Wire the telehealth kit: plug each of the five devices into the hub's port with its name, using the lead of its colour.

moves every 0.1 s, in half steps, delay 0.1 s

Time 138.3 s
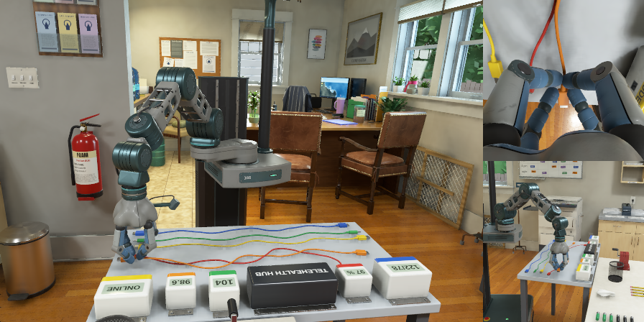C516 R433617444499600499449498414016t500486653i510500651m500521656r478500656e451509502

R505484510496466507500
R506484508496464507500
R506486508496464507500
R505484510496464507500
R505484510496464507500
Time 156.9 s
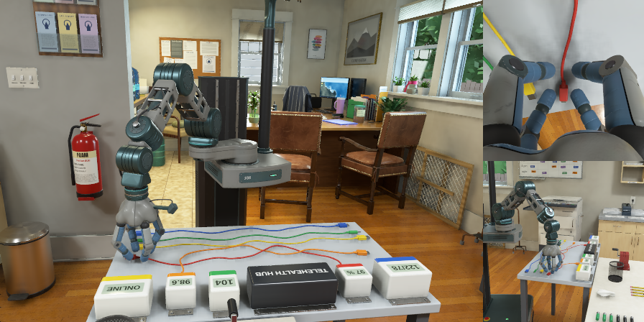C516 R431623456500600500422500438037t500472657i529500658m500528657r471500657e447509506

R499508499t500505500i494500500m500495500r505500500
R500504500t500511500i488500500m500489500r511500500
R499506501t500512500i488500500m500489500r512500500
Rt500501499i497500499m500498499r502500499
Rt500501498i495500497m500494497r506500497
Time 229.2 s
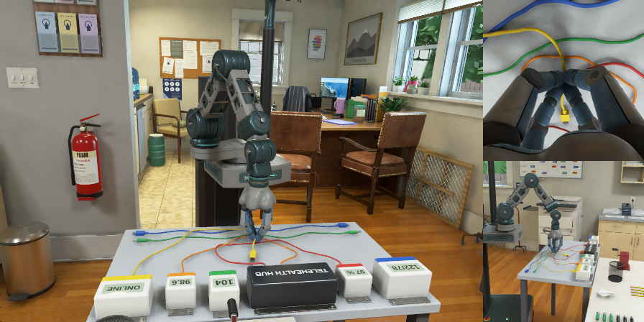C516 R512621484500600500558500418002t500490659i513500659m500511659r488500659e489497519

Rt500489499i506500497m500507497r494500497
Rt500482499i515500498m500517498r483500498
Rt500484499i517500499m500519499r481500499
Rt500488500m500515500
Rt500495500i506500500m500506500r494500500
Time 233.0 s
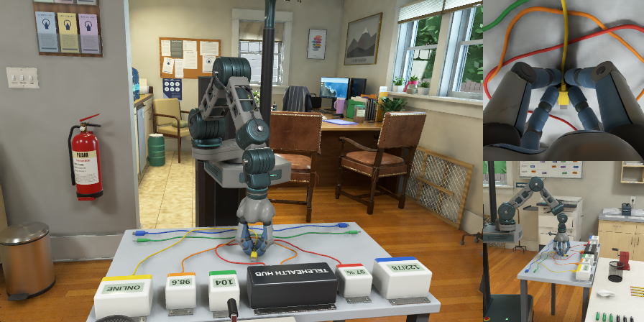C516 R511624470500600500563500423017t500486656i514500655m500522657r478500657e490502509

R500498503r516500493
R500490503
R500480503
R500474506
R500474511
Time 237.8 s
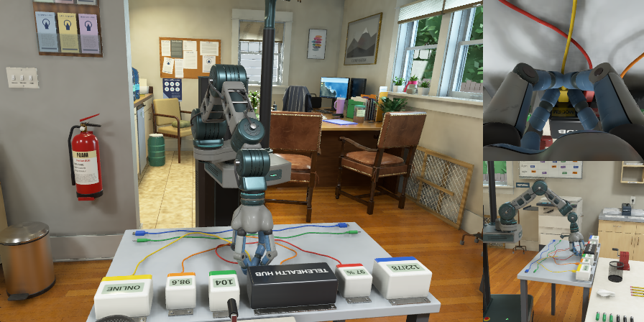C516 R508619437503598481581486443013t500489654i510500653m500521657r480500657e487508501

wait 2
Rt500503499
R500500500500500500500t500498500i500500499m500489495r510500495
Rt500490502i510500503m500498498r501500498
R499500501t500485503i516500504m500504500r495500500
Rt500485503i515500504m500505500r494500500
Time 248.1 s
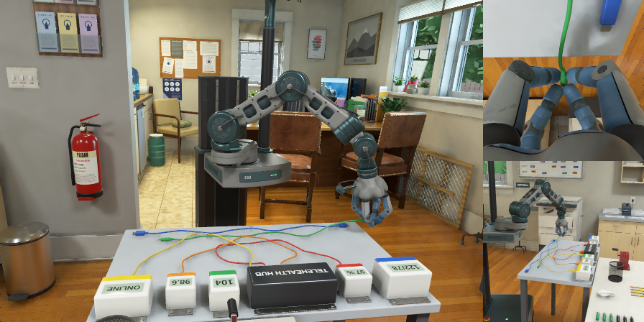C516 R610616506524597503559483579011t500482656i518500657m500512654r486500654e538510521

hold
R498494493500508500500
R498488487501516499500
R496484480501524499500
R498480476501532499500
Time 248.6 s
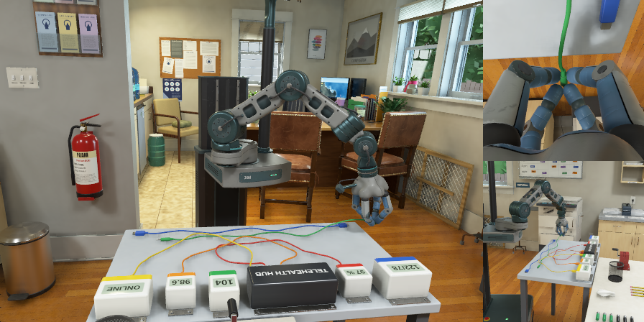C516 R610614504525597502565482574011t500482656i518500657m500512654r486500654e537509521

R497478473501536499500i493500497m500499500r501500500
R496476472503538497500t500505498i492500496m500497499r503500499
R496476472503538497500t500506498i490500495m500496498r505500498
R496476475501536499500t500507497i489500494m500495497r506500497
R497476473501536499500t500508496i488500493m500494496r506500496
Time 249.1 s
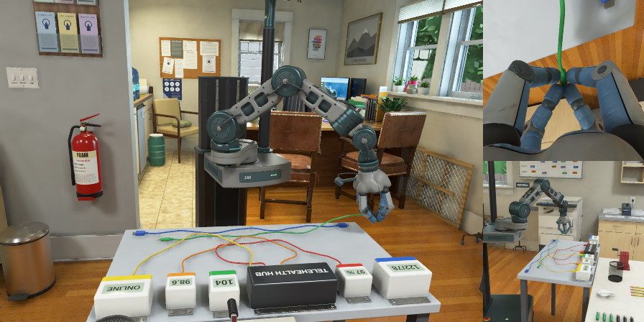C516 R609609498526596496584479550009t500482656i518500656m500511654r488500654e535507521

R497476473501536499500t500509496i486500493m500493496r507500496
R493478472501538499500
R492478473503538497500t500508496
R490478472503536497500
R487480472503536500500
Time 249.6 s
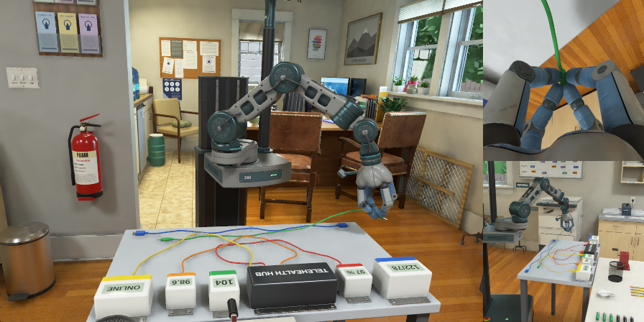C516 R608602490525596488596477518008t500483656i517500656m500510653r489500653e533504521

R483480474503536500500
R481482477501536499500e483498504
R475486477501538499500t500506497i489500495m500496498r504500498e482496505
R469488480503536497500t500507496i487499494m500494497r505500497
R451490474500532497500t500508496i487499493r506500497
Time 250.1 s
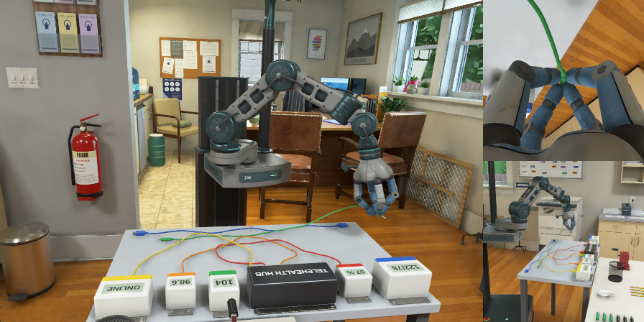C516 R602597483521596482595475480008t500483656i517500656m500510653r489500653e529502521

R427492471494526497500
R408498476491522498500t500505498i492499496m500498499r502500499
R400504482491518498500t500504499i493499497m500499500r500500501
R394508482491518498500t500503499i495499498m500501501r499500501
R393508480491518498500t500503499i496499498m500502501r498500501
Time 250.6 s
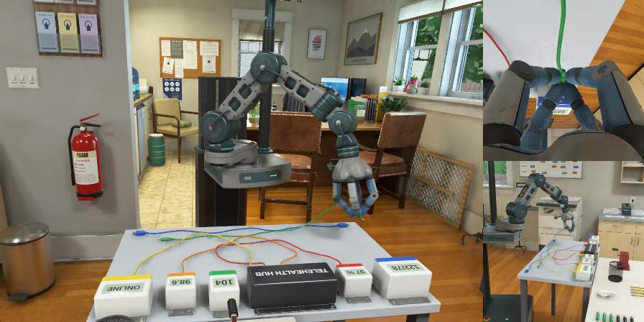C516 R583596476519594473588471462009t500482657i517500656m500510654r488500654e517497524

R394508482491518498500i495499498m500501500r499500500
R394508482491518498500i495499498
R393510480490518499500e444494522
R397514479492516500500
R408530470496512504500
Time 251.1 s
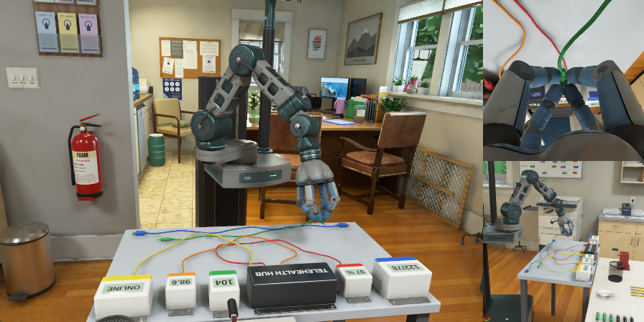C516 R551599470516591461579464450011t500482657i518500657m500512654r487500654e498492529

R426548456502506507500
R450562451503502508500
R471562455502502507500t500504498i494499497m500499499r501500499
R487552458502502507500t500505497i492499496m500497498r503500498
R495538461500500506500t500506497i491499495m500496498r504500498
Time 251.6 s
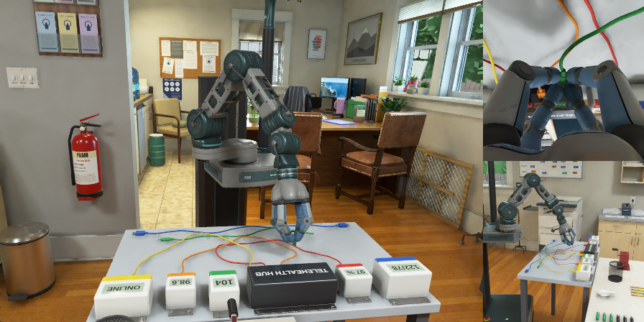C516 R536612459509592461578469446011t500482657i518500657m500512654r487500654e499498521

R500526465500500506500t500507497i489499495m500495498r505500498
R502518469t500508496i488499494m500494497r506500497
R502510480t500507497i490499495m500496498r504500498
Rt500503499i495499498m500501501r499500501
Rm500502501
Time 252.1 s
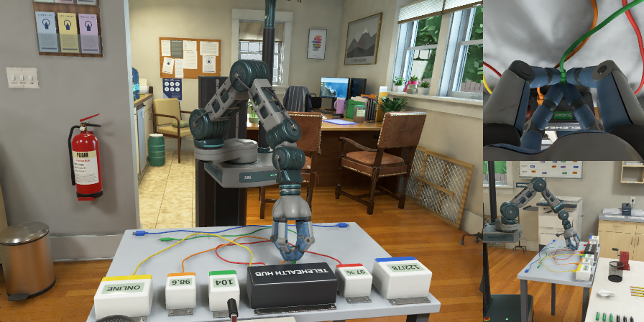C516 R536619451506592462579473446008t500483656i517500656m500510653r489500653e503504513

hold
R501500499
R502498486490502499500m500499500
R505498474477502498500
R506500470474500498500t500505498i493500497m500498499r501500499
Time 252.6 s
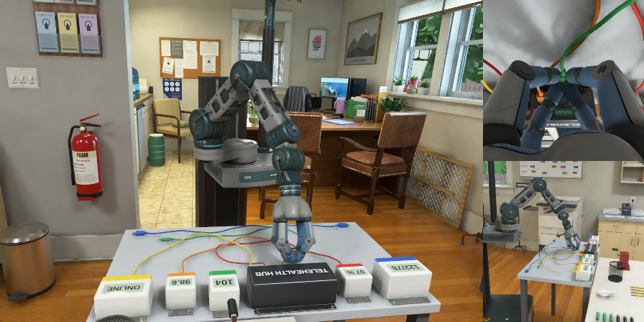C516 R536618448506590457579469447011t500482657i518500656m500512654r487500654e504504513

R506498470477500498500t500506497i491500496m500497498r503500498
R504498469486500498500t500507497i490500496m500495498r505500498
R504498472t500506498i492500496m500497499r502500499
R502500480t500504499i494500498m500501501r499500501
R501502487m500501500
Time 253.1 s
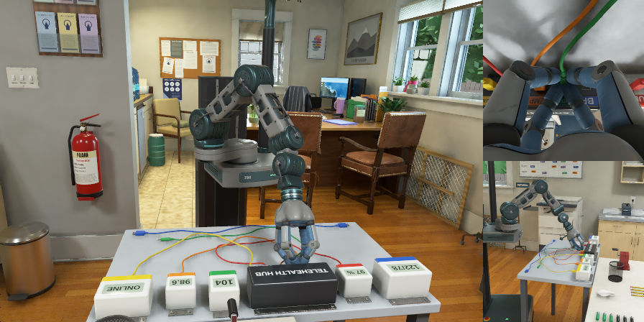C516 R537618440507583445578461451009t500483657i518500657m500511654r488500654e507507512

R502500491t500504498
R501498493i494500497
R500498494
R501500493
hold
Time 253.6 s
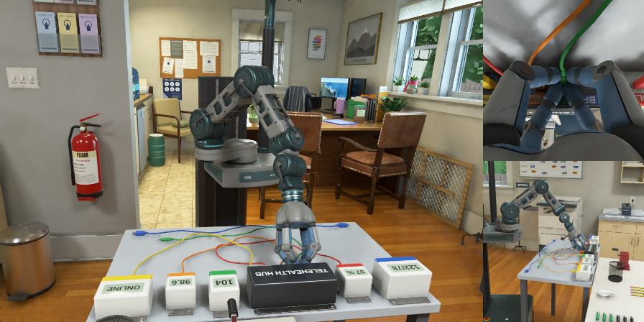C516 R537618438507583445578461451011t500482657i518500657m500512654r487500655e507508510

Ri493500497m500498500r501500499
Rt500506497i491500495m500497498r503500498
R500498497t500507497i489500495m500495498r505500498
Rt500508496i488500494m500494497r506500497
R501500493
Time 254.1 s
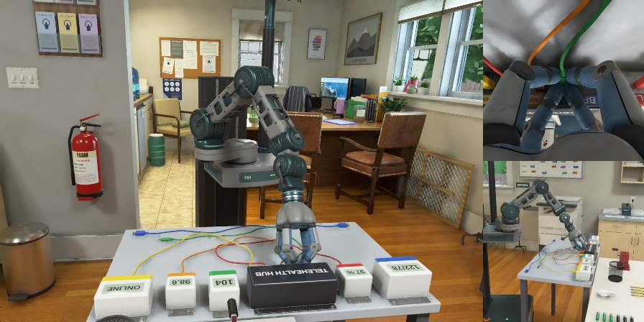C516 R537618438507583445578461451008t500483657i517500656m500510654r489500654e507508510

R502500489t500507497i489500495m500496498r504500498
R502498486t500506497i490500495m500497498r503500498
R501498487i491500496m500498499r502500499
R501498487t500505498
Rt500504498i494500497m500499499r501500499
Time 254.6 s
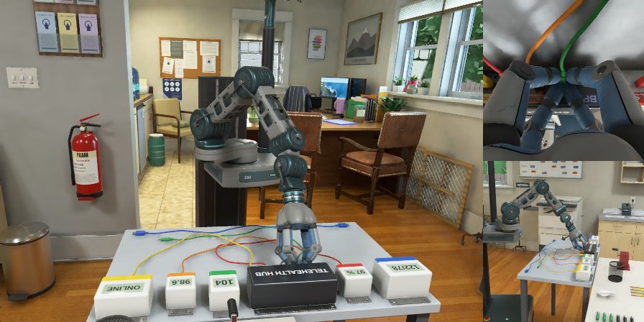C516 R538618436507583445578461451009t500483656i518500656m500510654r489500653e507509509

Rt500501500i498500499
Rt500499500i501500500m500501500r498500500
Rt500497500i503500500m500503501r496500501
Rt500497500i503500500m500504501r495500501
hold
Rm500504501
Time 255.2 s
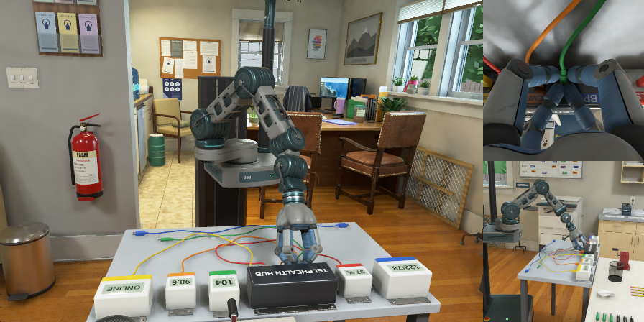C516 R538618436507583445578461451012t500479657i521500657m500511653r489500653e507509509

Rm500505501r494500502
hold
R500498494i499500500m500506502r493500503
R501498496r492500504
R499498499m500506503
R499498504503500500500m500506503r492500504
R498498517513500501500r492500504
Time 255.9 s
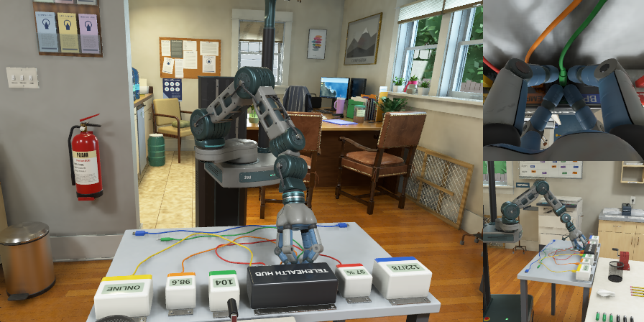C516 R538618436507583445578461452016t500478657i521500657m500513653r487500653e507509509

R496500528524500503500m500504502r493500503e486492501
R496502531531500504500i501500500m500503501r497500501
R495506526531500504500t500499500i502500500m500503501
R498510517531500504500m500504501r499500500
R499508513530500503500t500504501i496500501m500499502r503500501
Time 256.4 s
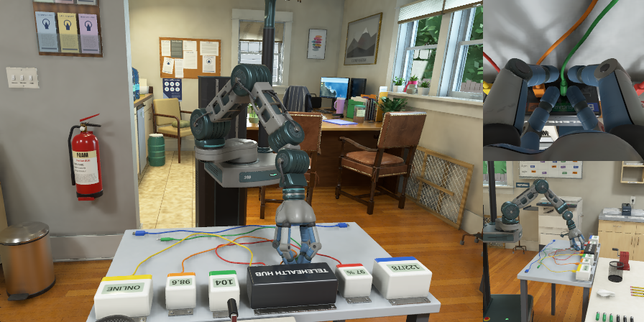C516 R537619443505593463579474445022t500478657i522500657m500519656r479500657e504507508

R499504507521500503500i496500501
R499502501514500502500t500505500i496500500m500497501r504500501
R501500499t500504500i495500500m500495500r505500500
R500498494t500504498i495500498m500496498r504500498
Rt500502500i497500500m500497500r502500500
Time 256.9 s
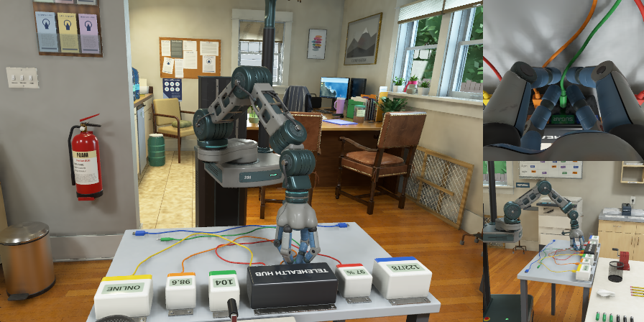C516 R537620445503598480580486441014t500484658i517500658m500517658r483500658e505508503

R501500496t500503498i496500498m500495498r505500498
R501500490t500505498i494500497m500493497r507500497
R502500486r507500497
R502498480t500505498i494500497m500493496r507500496
R503498476t500505498i494500497m500492496r508500496
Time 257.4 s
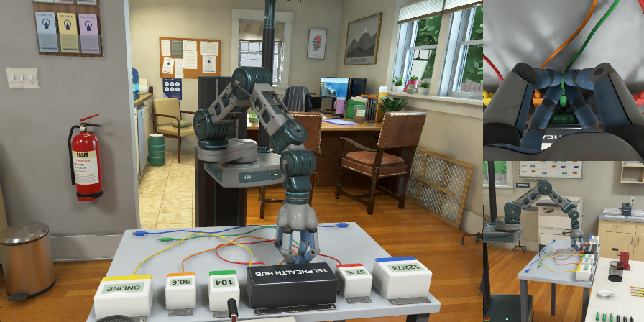C516 R537620444502598480580486441010t500486657i514500656m500515657r486500657e505509502

R503498473i494500497
R504498472i494500497
R503498473
R504496472
hold
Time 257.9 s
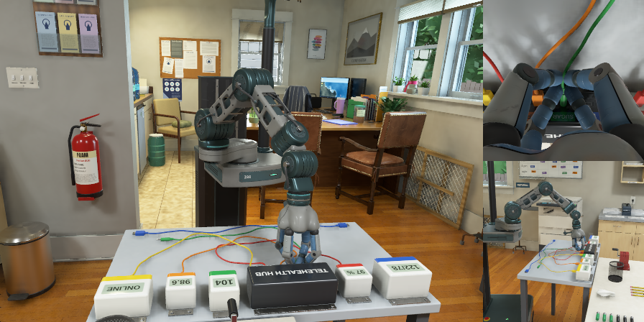C516 R537620442502598482580487441009t500486657i513500656m500514656r486500656e506510500

R505496474
R502498483
R500498494
R500498503
R499498507
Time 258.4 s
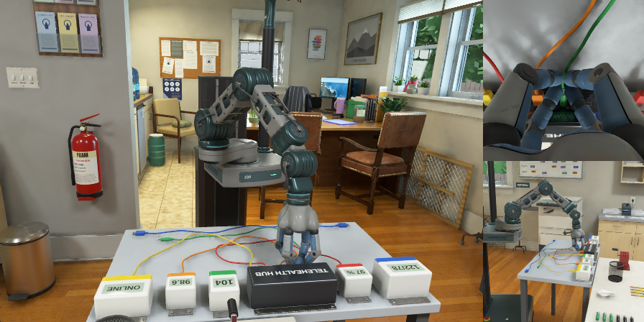C516 R537620443502598480580486441009t500487656i513500656m500515656r486500656e505509502

hold
R499500504
Ri495500498
hold
R500500503i496500498m500493497r507500497
R501500501t500500499i499500499m500496498r503500498
R500500500t500494501i506500501m500503500r497500500
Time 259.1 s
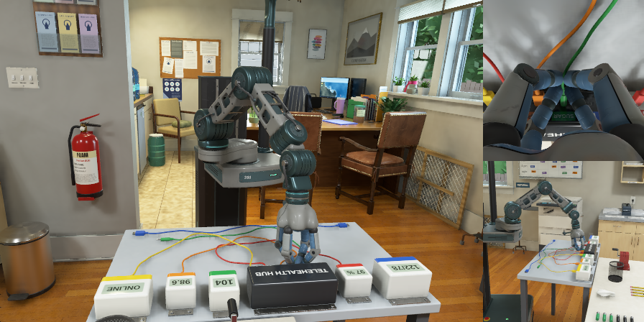C516 R537620443503598479579485441009t500487656i512500656m500515657r486500657e505509502

Rt500491501i510500502m500507501r492500501
Rt500491501i510500502m500507501r492500501
R500500503m500506500
Rt500498500m500503500
R500498503i501500500m500501500
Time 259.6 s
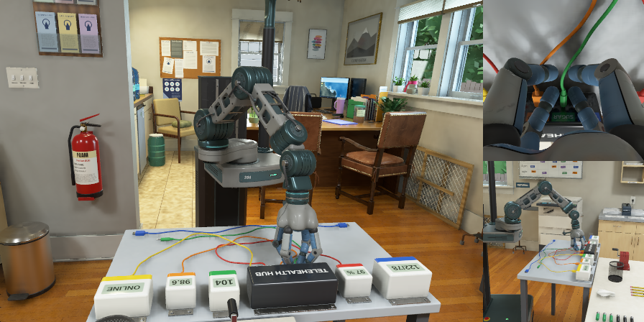C516 R537620444503598480580486441027t500477657i523500658m500523658r477500658e505509502

R500496503
R499490504
R499484504500502500500
R498474509497508497500
R495466514496514496500
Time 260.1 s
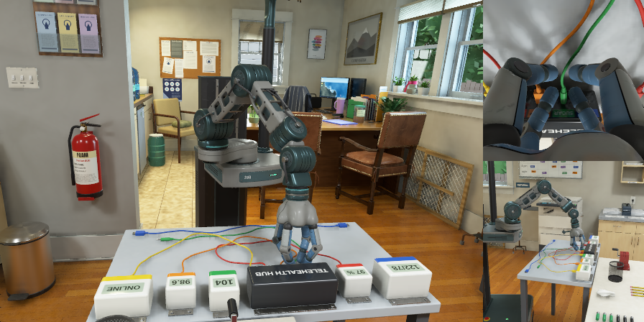C516 R537617445503598479579485440028t500477657i523500658m500524658r477500658e505507503

R478458524493522493500
R459458530491528492500
R441470532491532489500e448470550
R431484531491532489500
R426490533490532491500
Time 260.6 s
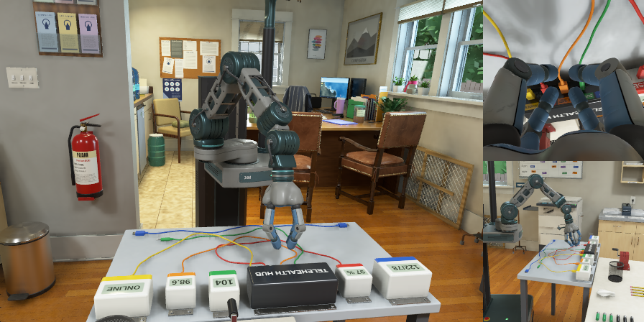C516 R526608451504595471561474425028t500477657i523500658m500524658r477500658e496498514

R428490531490534491500
R428492531491534489500
R425494531491532489500
R425496531490532491500
R426496533491532492500
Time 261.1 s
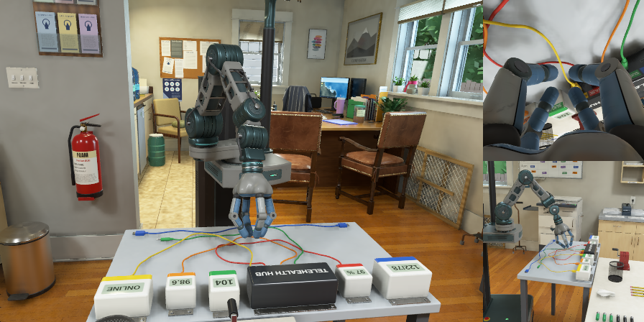C516 R504606460503591459529460413028t500477657i523500658m500524658r477500658e481491528

R429498533495532490500
R431502531500532492500
R433504528507532493500
R436504528515532492500
R437504527518532492500
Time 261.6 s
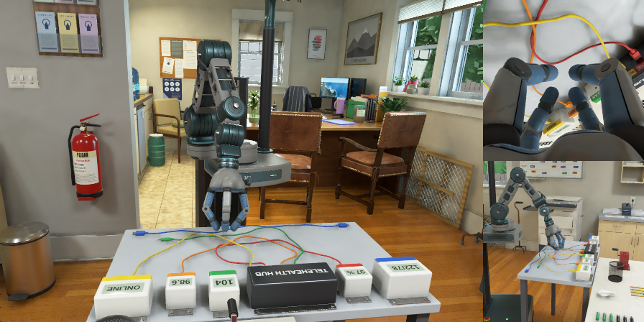C516 R486606469498592462499462408028t500477657i523500658m500524658r477500658e473488535

R436506528520530494500
R437508527520530494500
R437510527518530492500
R437512527518530492500e468508503
R439510528518530492500
